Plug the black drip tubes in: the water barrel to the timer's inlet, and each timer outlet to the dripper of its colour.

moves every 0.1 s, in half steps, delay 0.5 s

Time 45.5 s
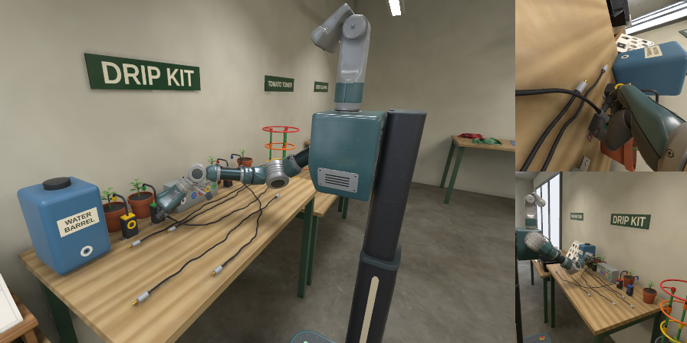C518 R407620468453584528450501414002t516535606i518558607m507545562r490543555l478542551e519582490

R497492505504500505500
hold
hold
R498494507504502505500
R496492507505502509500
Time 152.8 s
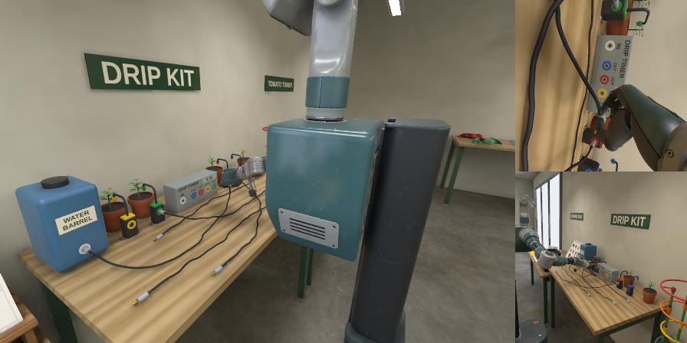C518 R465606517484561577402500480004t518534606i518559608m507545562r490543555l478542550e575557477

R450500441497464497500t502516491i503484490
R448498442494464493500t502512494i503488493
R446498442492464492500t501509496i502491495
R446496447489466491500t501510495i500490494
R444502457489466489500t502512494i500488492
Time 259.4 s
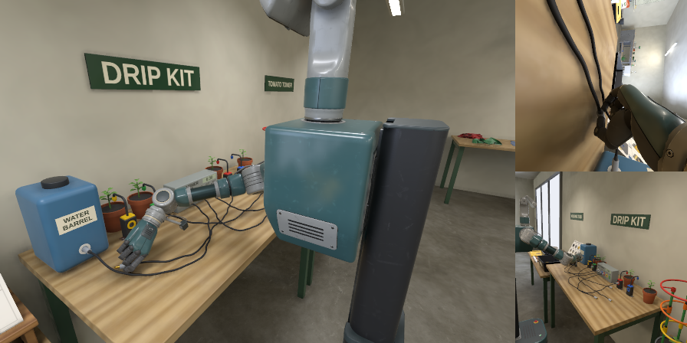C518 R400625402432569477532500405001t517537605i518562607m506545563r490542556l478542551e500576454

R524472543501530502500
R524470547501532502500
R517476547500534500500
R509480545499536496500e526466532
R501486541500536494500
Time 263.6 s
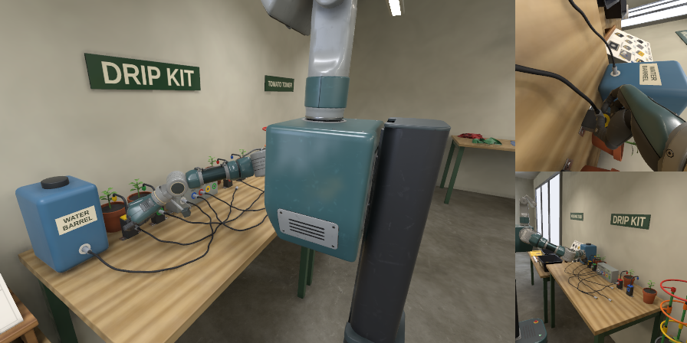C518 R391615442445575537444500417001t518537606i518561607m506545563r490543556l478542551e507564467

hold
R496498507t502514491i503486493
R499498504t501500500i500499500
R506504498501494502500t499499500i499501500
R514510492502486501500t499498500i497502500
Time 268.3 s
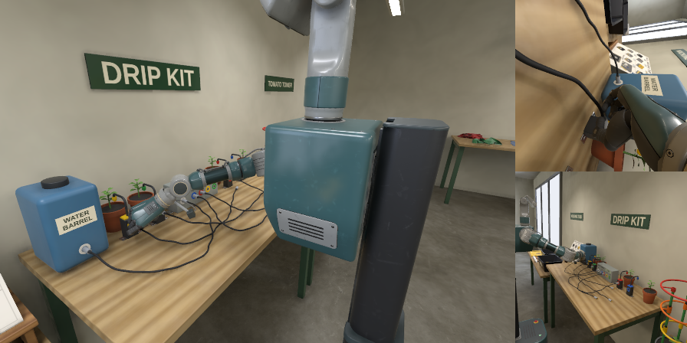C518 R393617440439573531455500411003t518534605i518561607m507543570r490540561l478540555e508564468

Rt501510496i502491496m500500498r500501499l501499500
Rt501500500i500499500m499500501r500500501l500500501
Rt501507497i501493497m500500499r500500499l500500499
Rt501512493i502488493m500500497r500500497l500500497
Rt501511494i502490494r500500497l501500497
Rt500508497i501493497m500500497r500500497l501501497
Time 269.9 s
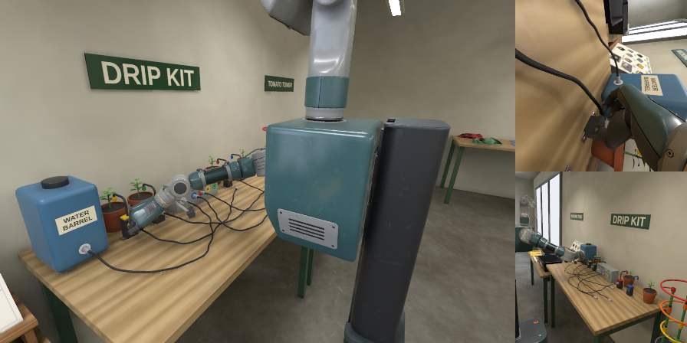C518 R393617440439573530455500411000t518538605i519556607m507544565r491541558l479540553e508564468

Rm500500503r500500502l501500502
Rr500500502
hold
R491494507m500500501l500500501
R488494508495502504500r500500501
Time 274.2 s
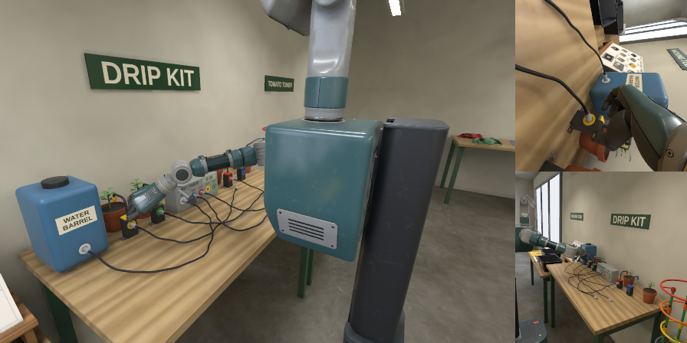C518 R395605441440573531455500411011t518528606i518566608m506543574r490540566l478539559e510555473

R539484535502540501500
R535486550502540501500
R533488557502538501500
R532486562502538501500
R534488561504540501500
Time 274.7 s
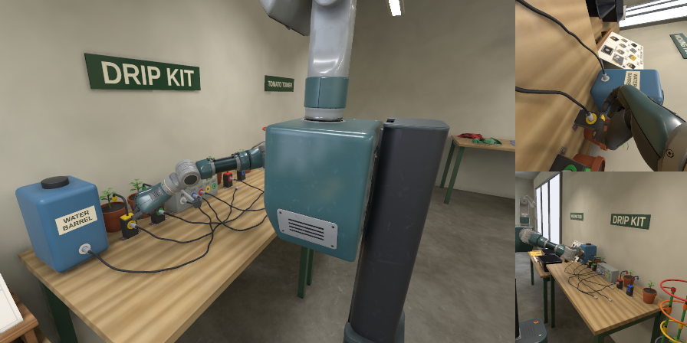C518 R404603440447573544437500423008t518530606i518564607m506543574r490540566l479539559e517561474

R534488561504540501500e519498507
R532488564502538501500
R532486564502538501500
R532488564502540499500
R532488562502540499500
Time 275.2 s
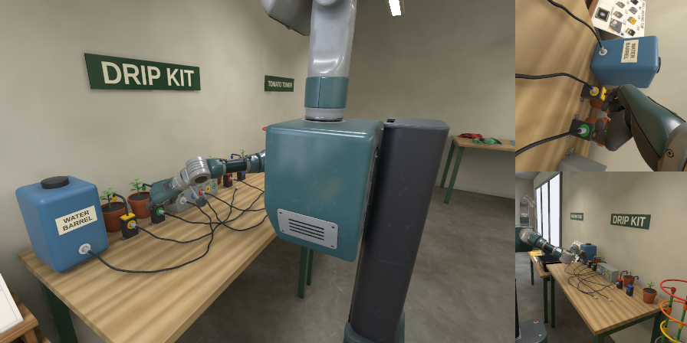C518 R413599455465572560414500449009t518529606i518565608m506543574r490540566l479539560e524564476

R529486560504538501500
R527488553504532501500
R522490542502526501500
R516494529502518499500
R511496518502512499500
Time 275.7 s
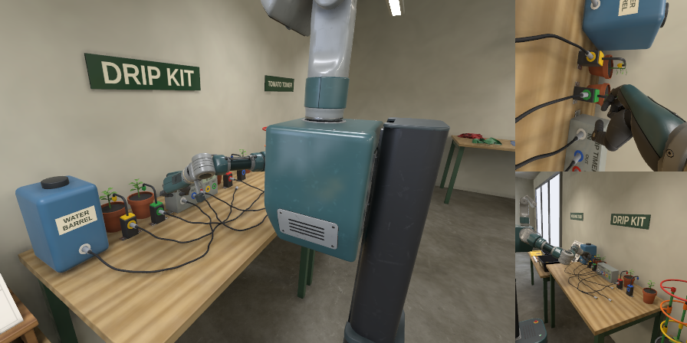C518 R423597473487571570402500482009t518529606i518565608m506543574r490540566l479539560e528563477

R504496507
R502498501500502500500
hold
hold
B500498500
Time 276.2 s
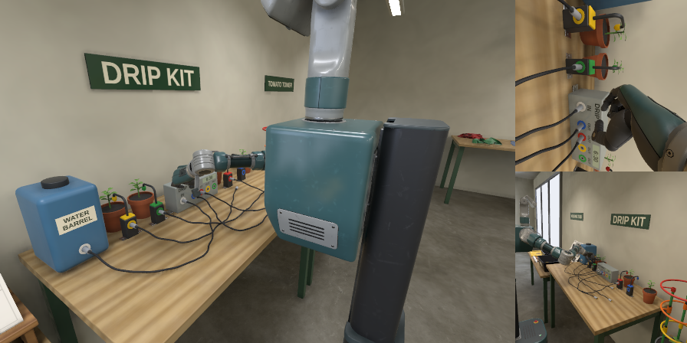C518 R429595484504569572400500505009t518529606i518565608m506543574r490540566l479539560e529563477

B500494500
B500486500
R502498499 B500478500
B500470499
B500464499
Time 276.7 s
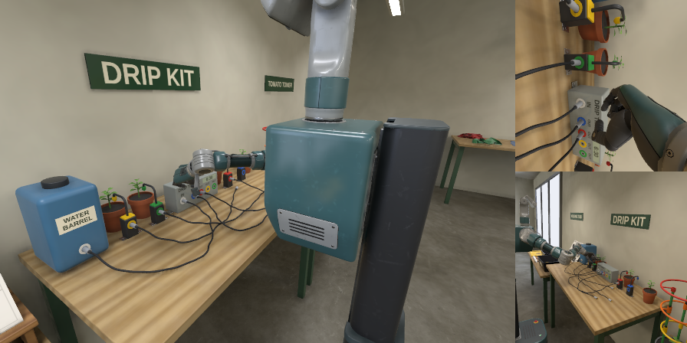C518 R429594485505569572400500507009t518529606i518565608m506543574r490540566l479539560e529563477

B500459499
B500454500
B500451499
B500448499
B500446499
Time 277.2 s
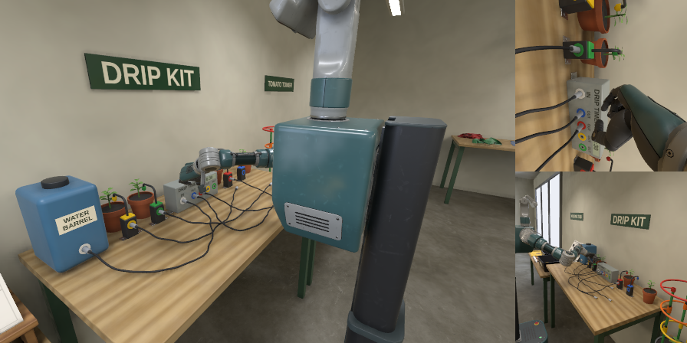C518 R436594496505569572400500507009t518529606i518565608m506543574r490540566l479539560e535563487

B500445499
B500446499
B500447499
B500450499
B500453499
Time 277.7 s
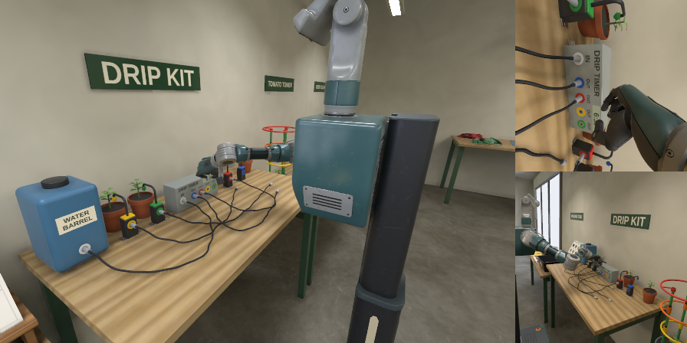C518 R449594518505569572400500507009t518529606i518565608m506543574r490540566l479539560e549563509

B500458499
B500463500
B500470500
B500476500
B500484499
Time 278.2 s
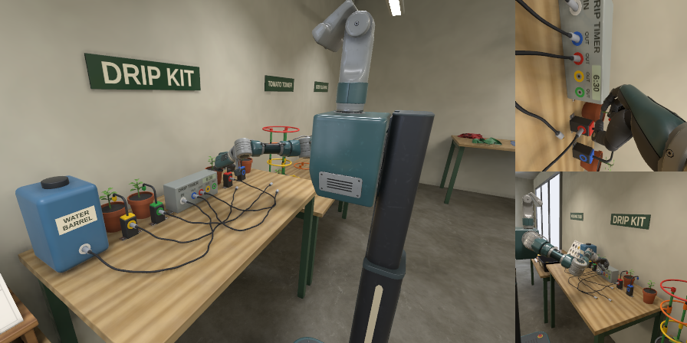C518 R464594541505570572400500507009t518529606i518565608m506543574r490540566l479539560e563563532

B500491500
hold
hold
hold
hold
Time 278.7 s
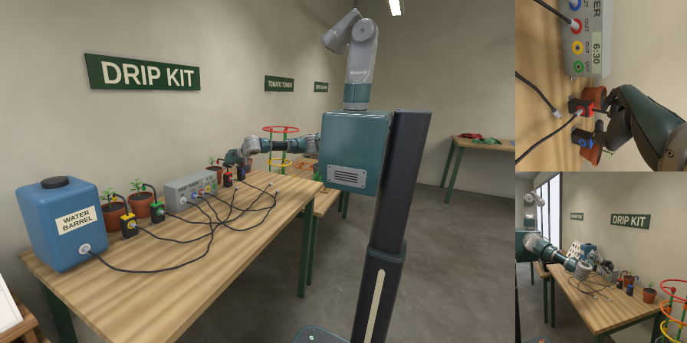C518 R471594554505570572400500507009t518529606i518565608m506543574r490540566l479539560e570563545

hold
hold
hold
hold
R501520498
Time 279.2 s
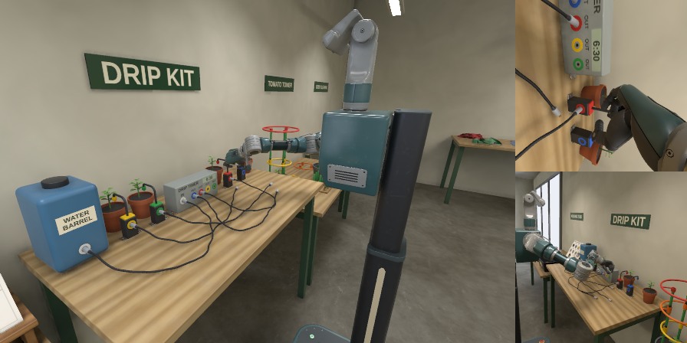C518 R471594554505569572400500507009t518529606i518565608m506543574r490540566l479539560e571563545

R503540497
R503552497
R503546495500498500500
R503536495
R501522496
R501510498
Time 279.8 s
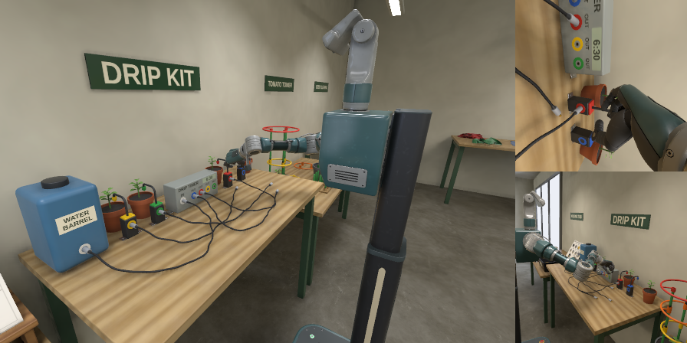C518 R472597554506570572400500508009t518529606i518565608m506543574r490540566l479539560e571565545

R501504498
hold
hold
hold
R499498496e503522489
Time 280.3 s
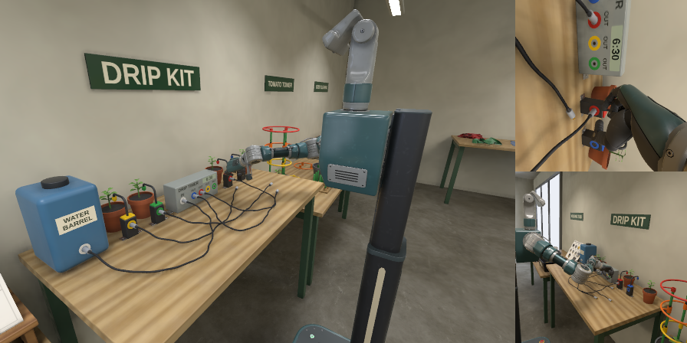C518 R472606554505570572400500507009t518529606i518565608m506543574r490540566l479539560e572568543

Re506548476
Re507564465
Re505566459
R501498496e504564453
Re500564448
Re497562445
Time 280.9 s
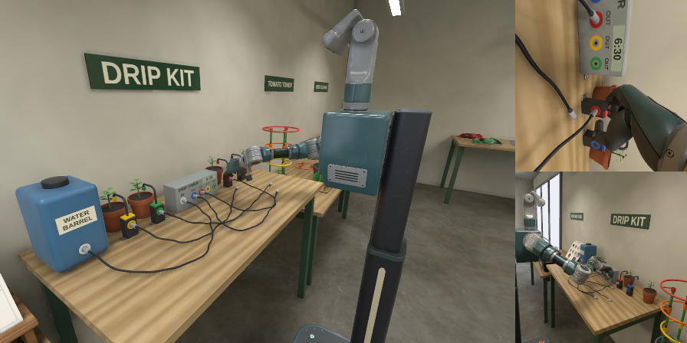C518 R472607554505570572400500507009t518529606i518565608m506543574r490540566l479539560e573573541

Re493560440
Re488558435
R499498496e484554430
Re481550424
Re475544420
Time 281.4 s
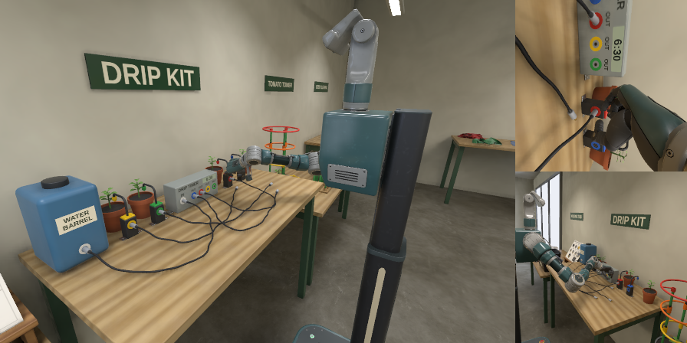C518 R472607554505570571400500507009t518529606i518565608m506543574r490540566l479539560e573589529

Re479534433
hold
hold
hold
hold
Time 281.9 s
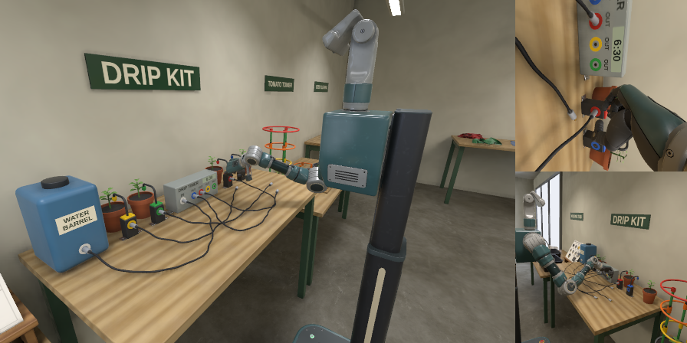C518 R472607554505570571400500507009t518529606i518565608m506543574r490540566l479539560e569602510

R501502498t500501500i500499500
R501522498500498500500t500502499i500498499
R502546501500496500500t501507497i501494497m500500498r500500498l500500498
R502562501500496500500t500502499i500498499m500501500r500500499l500500499
R502566501500496500500t501505498i501495498m500500498r500500498l500500498
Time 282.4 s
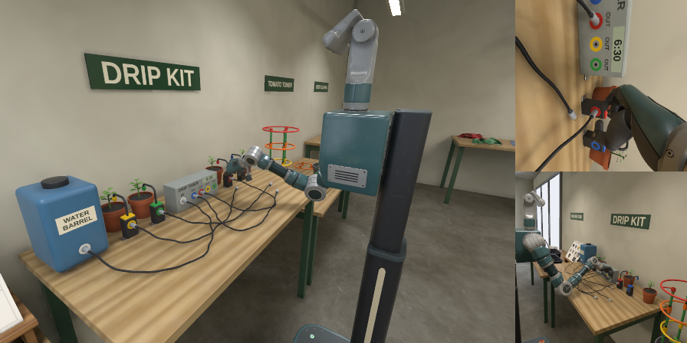C518 R472607554505569572400500507009t518529606i518565608m506543574r490540566l479539560e568604506

R502558499500496500500t499497502i499502502m500500501r500500501l500500501
R502546499
R501530498
R501524496
R501518496t500499500i500501500
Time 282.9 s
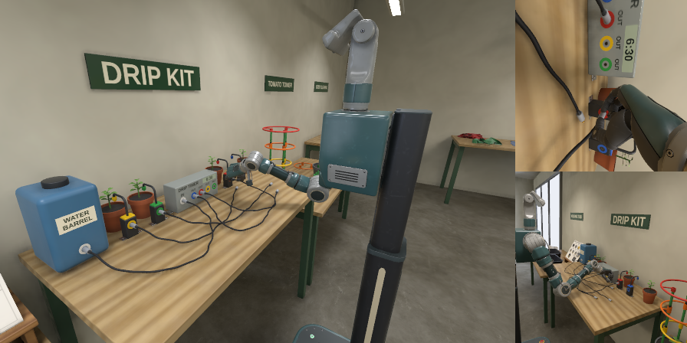C518 R472616555504570572400500505003t518534605i518561606m506544573r490540565l478539558e572606505

R501514498
hold
R501504498
hold
hold
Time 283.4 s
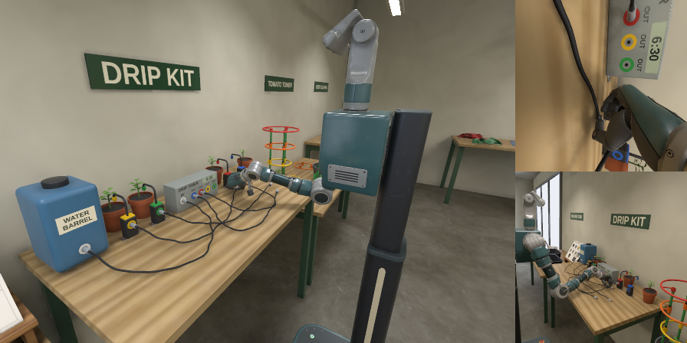C518 R472627555503570572400500503007t517531606i518563608m507543574r490540566l478539559e574607503

R499502498t500505501i500496501
hold
R499502498i501495500
Rt501502500i501495500
Ri501495500
R503502497t500501499i500495500
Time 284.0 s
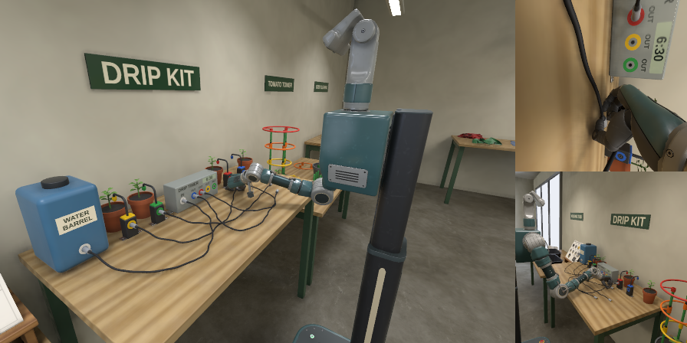C518 R472628555502570572400500503006t517532606i518562607m507543574r490540566l478539559e574607503

R504502491t500502500i500495500
R504502484502498499500t500503500i500495500
R505502474500496500500i501495499
R505502467500496500500t501502498i501497498
R506502461499496498500t501507496i501493496m500500498r500500498l501500499
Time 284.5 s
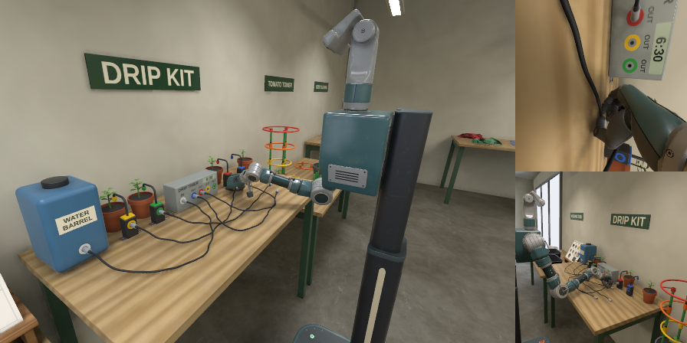C518 R472627555502570572400500503000t517536607i519556608m507543574r490540566l478539559e574607503

R504500462499494498500t501510494i502490494m500500497r500500497l501500497
R504498462500494500500t501512494i502489494m500500497
R504498463500496500500m500500497r500500497l501500497
R503500468500496500500t501510494i500491494m500500497r500500497
R502502477t501510494i499491494m500500497l501501498
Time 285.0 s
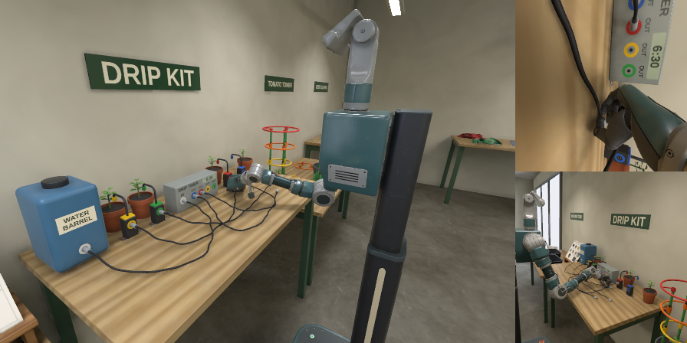C518 R473627550500569572400500501000t517536607i519555609m507543573r490540566l478539559e576609501

R502500485m500500497r500500497l500500498
R502498491t501508496i501493496m500500497l500500498
Rt500505497i500495497m500500497r500501497l500500498
Rl500501498
Rm500501498
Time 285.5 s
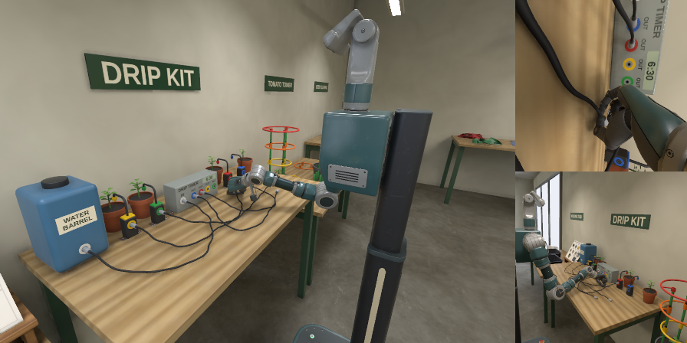C518 R473627542497569572400500497000t517537607i520553608m507544568r490540561l479539555e578610498

Rr500501499l500501499
Ri501496497
Rt500502498i500500498m500500502r500500501l500500501
Rt500495500i499508500m500500504r499501505l501499505
Rt500490501i498513500m500500506r500499506l500499504
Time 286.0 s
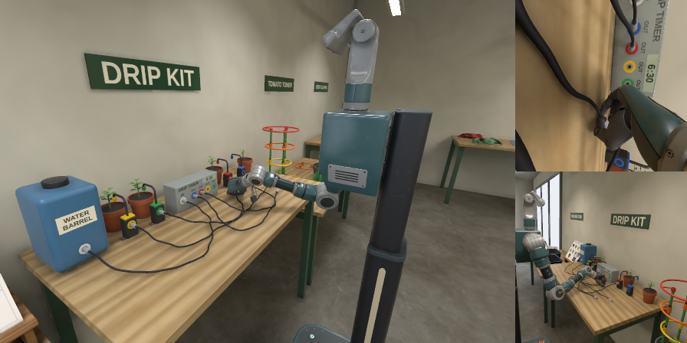C518 R473627541498569572400500497000t517536607i519553608m507544564r490541557l479540552e578610498

Rt500490500i498512500m500499505r500499504l500499503
Rt500494500i499507500m500500506r500500502l500500502
Rm500500505r500500502
Rr500500502l500500502
R501498498r500500502
R501492498r500500502l500500502
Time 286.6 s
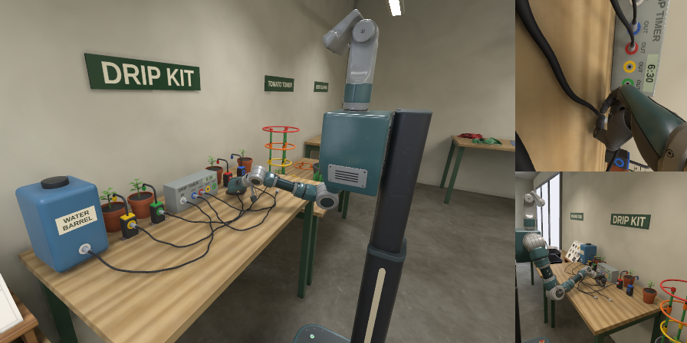C518 R473627541498569572400500497009t517530607i518564608m507544569r490541562l478540556e578610498

R501486498
R500478500l501500501
R499476502500498500500
R500476506500494500500
R499478511500490500500
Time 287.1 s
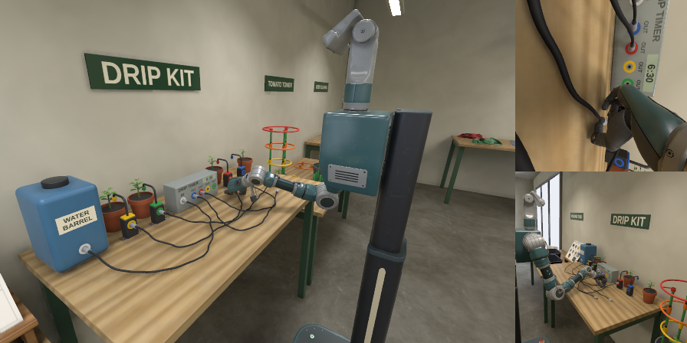C518 R473627541498569572400500497015t517526607i517568608m507544574r490540565l478539558e578610498

R499482513500490500500
R501486510500492500500
R502492506500494500500
R501494502500496500500
R500496500
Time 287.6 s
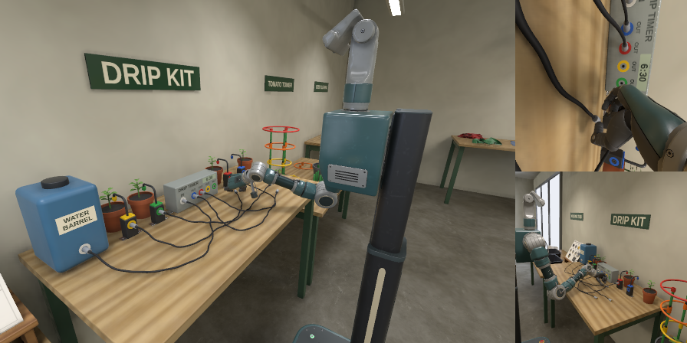C518 R473622542496569572400500494015t517526607i517568608m507544574r490540566l479540560e578609501

hold
hold
hold
R500502506502488499500
R499508513502478499500
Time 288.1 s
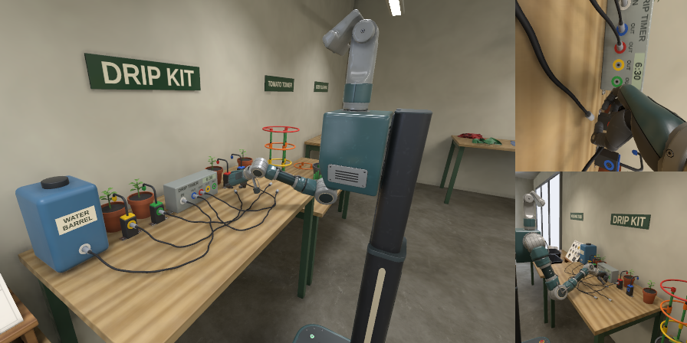C518 R473619545491570571401500488015t517526607i517568608m507544574r490540566l479540560e579607505

R501518518500478500500
R500528515498484501500
R500530506
R499528498500496500500
R501520496
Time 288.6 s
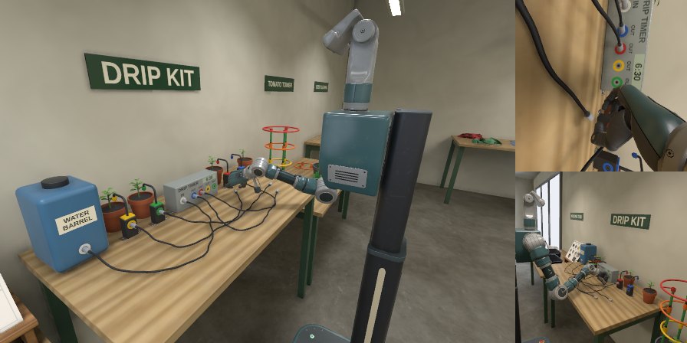C518 R472620546486569571402500481015t517526607i517568608m507544574r490540566l479540560e581606508

R501516498
hold
R501506498
hold
hold
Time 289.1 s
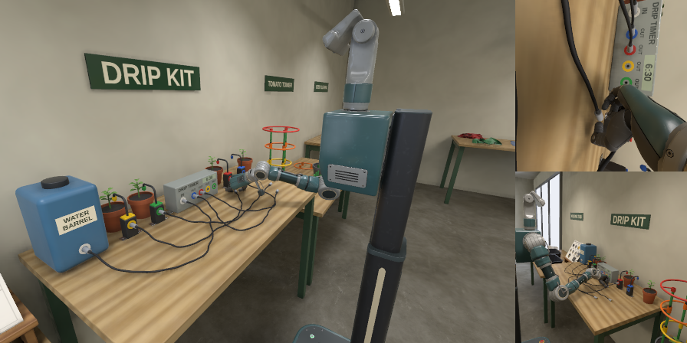C518 R472627548481569569404500473015t517526607i517568608m507544574r490540566l479540560e584605511

R501504498t501500500
R501502498
Ri500499500
hold
hold
R501504498t501505500i501495500
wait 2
Ri500495500
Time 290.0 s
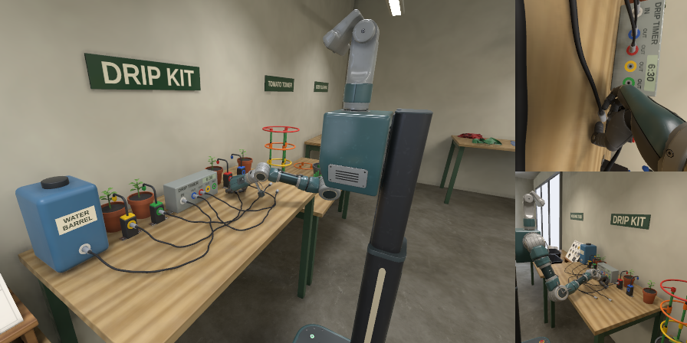C518 R472627549481569569404500473015t517526606i517568607m507544574r490540566l479540560e584605510

R503506497
Rt500502500i500495500
Rt500503500i500495500
hold
R503506497t500498500i500499500
Rt501506496i501493496m500500499r500500499l500500499
Rt502514492i503486491m500500497r500500497l500500497
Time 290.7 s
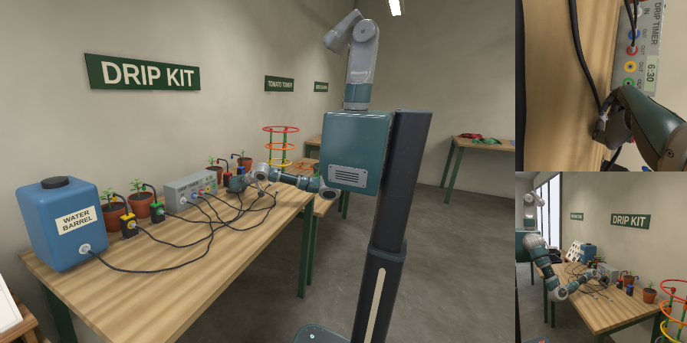C518 R472627548480569569404500473006t517531606i518561608m507544574r490540566l479540560e584605510

Rt503520489i504481488
Rm500500497r500500497l501500497
Rt502519489i504480488m500500497r500500497
R503502497m500500497r500500497l501501498
R503480497502492499500m500500497r500500497l500500498
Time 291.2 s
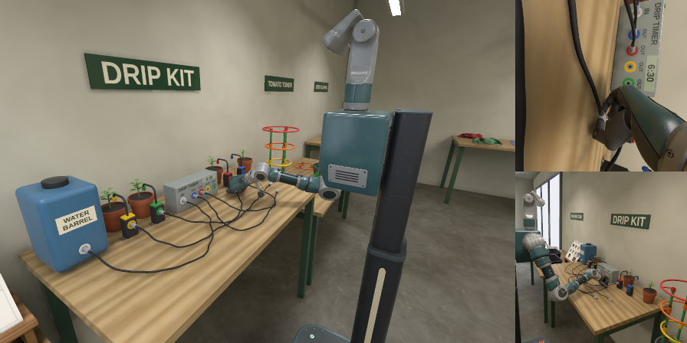C518 R472627548480569569404500473003t518534605i518560607m507544573r490540565l479540558e584605510

R503454497506484500500
R496422487509474504500t502518489i504482487m500500497r500501497l500500498
R488412470510468506500t502514493i503485491m500500497l500501498e506470544
R476418451510464506500t501509495i502490494m500500497r500501497l500501498
R468436438509464504500t500508495m500500497l500501498
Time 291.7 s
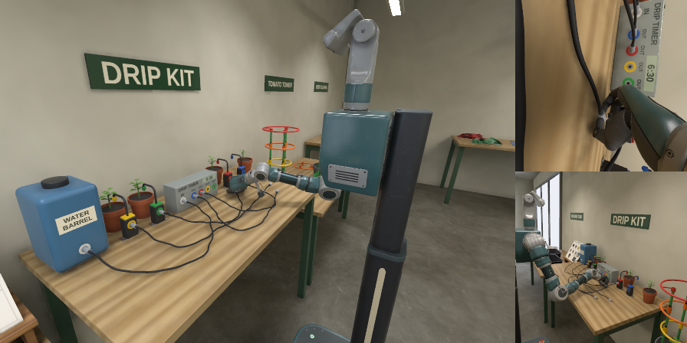C518 R472627548479569569404500471003t518534606i519559608m507544568r490540560l479540554e584605511

R464460431505462503500m500501498r499501498
R465480433500462500500t500511494i502489493l500501499
R465494433495464497500t501513493i502487492r499502500
R461498436492466492500t501512494r500502500
R457502450488468487500t501510495i502489494
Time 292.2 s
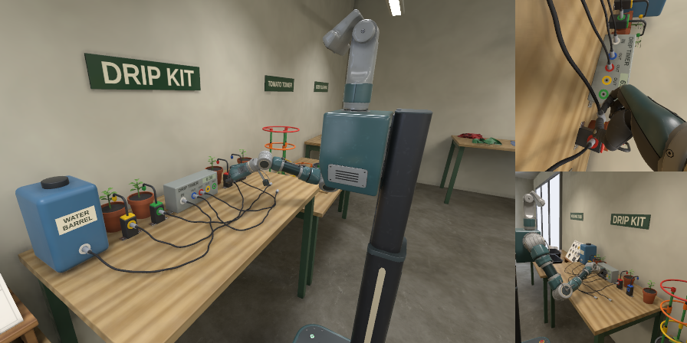C518 R467607540458562566416500446003t518534606i518559608m507544564r490541557l479541551e585598521

R453502467487472485500
R461502488490478486500t502512494i503488493
R473502501493484490500t502514493i503486491
R485502506495490495500t502516491i503484489
R491502505497494497500t501511494i500488492m500500499r500500499
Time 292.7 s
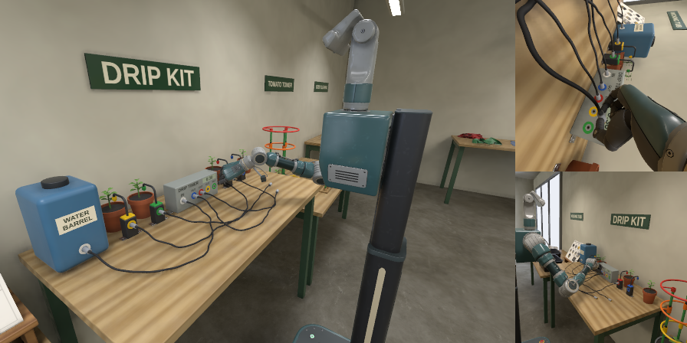C518 R456605523443567548436501423003t517534606i518559608m507545563r490543556l478542550e576591527

R494500502t502508496i501491494
hold
hold
Rt500509496m500500501
hold
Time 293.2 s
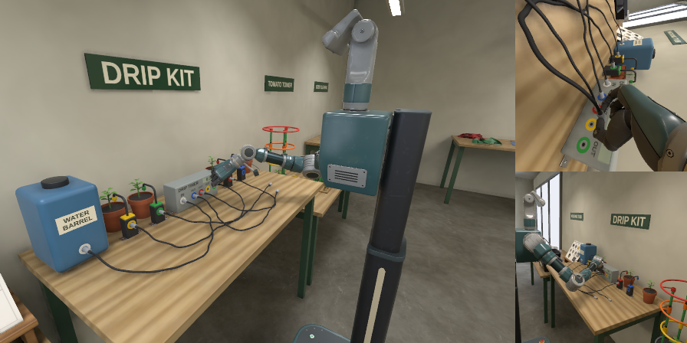C518 R450606523443574536447500415003t517534606i518559608m507545562r490544556l478542550e567586529

hold
hold
R498514501498500499500
R493528504496500495500
R491540505496500493500
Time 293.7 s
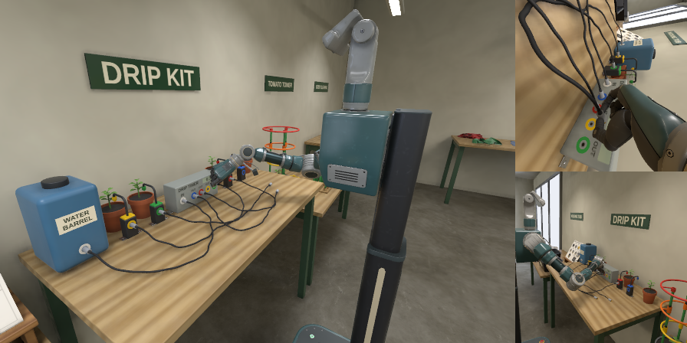C518 R449606523443574536447501415003t518534606i519559608m507545562r490543555l478542550e566586529

R489540505496500493500
R492532502496500495500
R496520501497500497500
hold
hold
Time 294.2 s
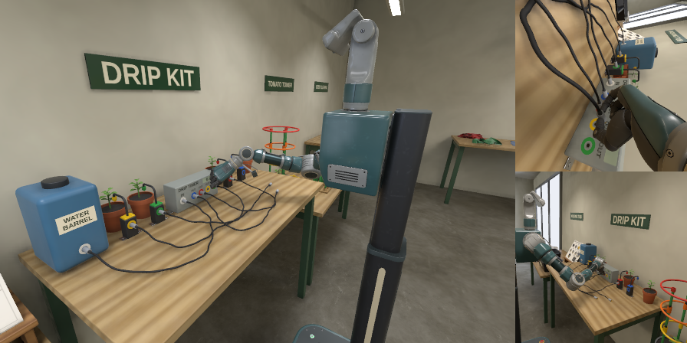C518 R448611524446577534447500415003t517534606i519559608m507545563r490543555l478542550e565586528

R499498498
hold
hold
hold
R498496499499502498500
